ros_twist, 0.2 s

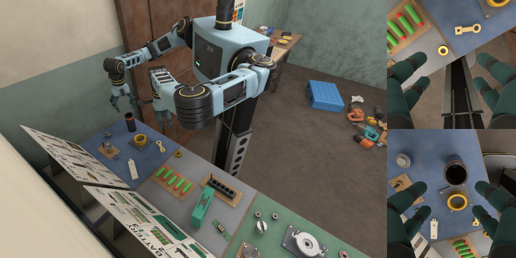R 442 -251 1048, 0 0 -100, -100 -3 0, 58, tips 19 -38 131, 19 37 131, -19 37 131, -19 -37 131. L 328 -2 1096, 0 0 -100, -15 -99 0, 61, tips 19 39 131, 19 -38 131, -19 -38 131, -19 38 131. Base. Camera 537 637 1675, -36 -63 -69, -88 48 2

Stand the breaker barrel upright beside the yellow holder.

right_twist: {linear: {x: -0.009, y: -0.008, z: -0.013}, angular: {x: 0.01, y: 0.00, z: -0.17}}
right_gripper: {position: 0.048}
right_thumb: {thumb_x: 0.000, thumb_y: -0.010, thumb_z: 0.000}
right_index: {index_x: 0.000, index_y: 0.024, index_z: 0.005}
right_middle: {middle_x: 0.000, middle_y: 0.024, middle_z: 0.005}
right_ring: {ring_x: 0.000, ring_y: -0.024, ring_z: 0.005}
left_twist: {linear: {x: -0.047, y: 0.042, z: -0.146}, angular: {x: 0.03, y: 0.00, z: -0.09}}
left_gripper: {position: 0.056}
left_thumb: {thumb_x: 0.000, thumb_y: -0.005, thumb_z: 0.001}
left_index: {index_x: 0.000, index_y: -0.006, index_z: 0.002}
left_middle: {middle_x: 0.000, middle_y: -0.006, middle_z: 0.002}
left_ring: {ring_x: 0.000, ring_y: 0.006, ring_z: 0.003}
cmd_vel: {linear: {x: 0.000, y: 0.000}, angular: {z: 0.00}}
